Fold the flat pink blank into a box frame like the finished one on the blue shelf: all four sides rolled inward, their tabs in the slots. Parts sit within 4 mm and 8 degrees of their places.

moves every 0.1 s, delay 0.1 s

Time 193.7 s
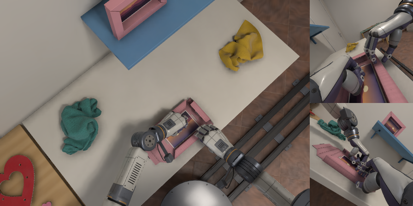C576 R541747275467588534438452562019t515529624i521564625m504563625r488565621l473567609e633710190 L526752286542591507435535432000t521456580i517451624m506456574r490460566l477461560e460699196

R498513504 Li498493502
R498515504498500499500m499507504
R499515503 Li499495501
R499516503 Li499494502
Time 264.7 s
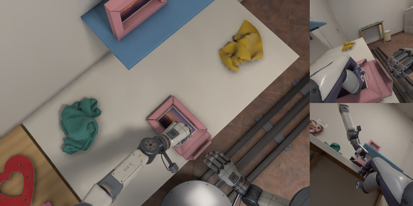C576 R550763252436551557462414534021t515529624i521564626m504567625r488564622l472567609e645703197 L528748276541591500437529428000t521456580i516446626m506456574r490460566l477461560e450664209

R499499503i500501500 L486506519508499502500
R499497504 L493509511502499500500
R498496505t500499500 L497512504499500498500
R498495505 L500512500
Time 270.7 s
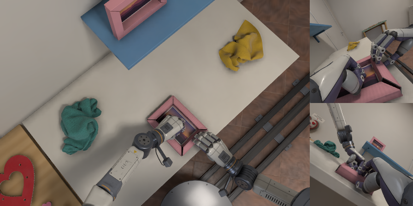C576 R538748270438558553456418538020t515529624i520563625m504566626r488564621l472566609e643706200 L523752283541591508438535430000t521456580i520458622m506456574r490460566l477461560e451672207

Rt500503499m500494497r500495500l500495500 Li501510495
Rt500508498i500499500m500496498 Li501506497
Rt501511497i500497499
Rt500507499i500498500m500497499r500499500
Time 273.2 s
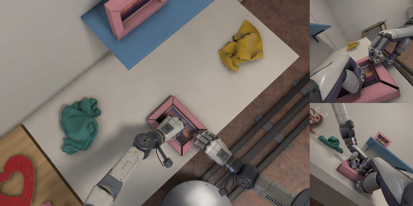C576 R537749270445569548448427545018t515533624i521564625m504567626r488563622l473561609e641706195 L524752283541591507437534430000t521456580i519459621m506456574r490460566l477461560e451672208

R499504502
hold
Li499500500
R499505502 L498509500499499501500
R499506502 L498504500498499502500
L500499499495500502500i499501500
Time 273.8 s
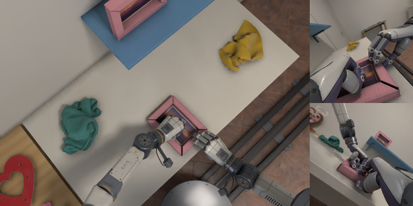C576 R537749270446569547448428545018t515533623i521565625m504567626r488563622l473561609e640706194 L524752283541591507438534430000t521456580i518459621m506456574r490460566l477461560e451672208

R499506502 L502495496493501502500
L506495492490502502500
L508498488489503502500i499497501e509481513
L508502488489503501500i499496502e509489510
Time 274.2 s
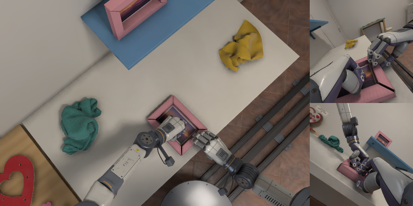C576 R537749271445569548448428545018t515534623i521565625m504568626r488563622l473561609e640706194 L525751281538592499436526428000t521456580i518459622m506456574r490460566l477461560e452665211

L507505489491502500500e506496505
L505505493494501500500i499496502e505500504
L505505494496501499500e501504499
L503504496e500506499
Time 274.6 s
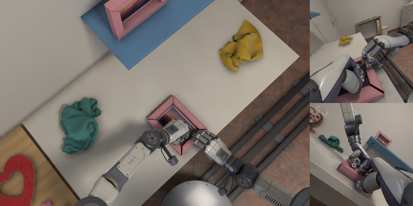C576 R537749271445569548448428545018t515534623i521565625m504568626r488563622l473561609e640706195 L528751276537592487434517427000t521456580i517454624m506456574r490460566l477461560e455662214

L503503497e498505497
Li500498501
hold
hold
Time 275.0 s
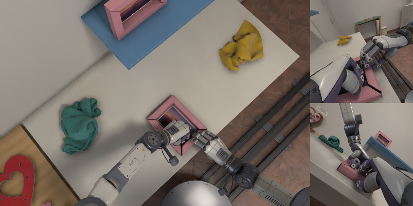C576 R537749271445569548448428545018t515534623i521565625m504568626r488563622l473561609e640706194 L528752275538591486434516427000t521456580i517453624m506456574r490460566l477461560e455663213

hold
R500506501498501499500 L504504497e499507497
Le499508497
R500505501
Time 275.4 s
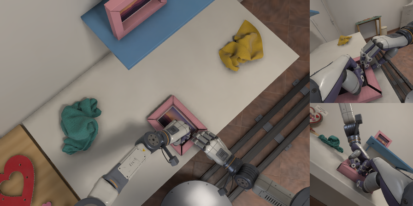C576 R537749271446569548448428546018t515534623i521565625m504568626r488564622l473561609e640706194 L528752275538592486434516427000t521456580i517453624m506456574r490460566l477461560e454663213

R500505501
hold
R500505501
Li499498501
hold
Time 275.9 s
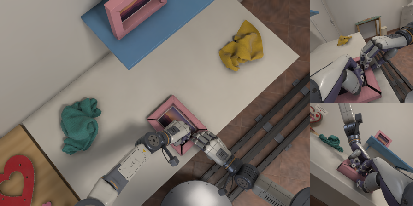C576 R537749271446570548448428546017t515534623i521565625m504568626r488564622l473561609e640706193 L528752274538591486434516427000t521456580i517453624m506456574r490460566l477461560e454664212

hold
R500507501 L502504499
R499508501 L501505500i499497501e500508498
R499510501 L500506500500501500500e499510496
R499511502 L500507501e500510497
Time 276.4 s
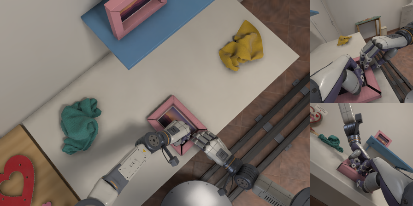C576 R537749271446569548448428546017t515535623i521565625m504568626r488564622l473561609e640706194 L529752274538591486434516427000t521456580i517453624m506456574r490460566l477461560e454665212

hold
R499509502r500498499 Li499496501
R500505501 L499505501
R501501501 L498503502i499495502
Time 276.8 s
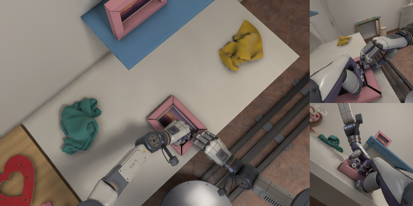C576 R537750270446569548448427546017t515536623i521566625m504569626r488565622l473561609e640706194 L529752275538591486433517427000t521456580i517454624m506456574r490460566l477461560e454667212

R502497499500500501500t500498500i500497499m501495498r500499500l500503500 L496498504501500501500e498499499
R504494497502500503500t500492501i500502500m500500499r500504500l500508500 L495493506503500503500i499494502e497495499
R505490495503500504500t500485501i500508500m500506499r500511500l500510500 L495488508504500504500i499497501e496491499
R505489495503500504500t500487501i500509501m500507500l500511500 L496485507503500504500i500502499e497490501
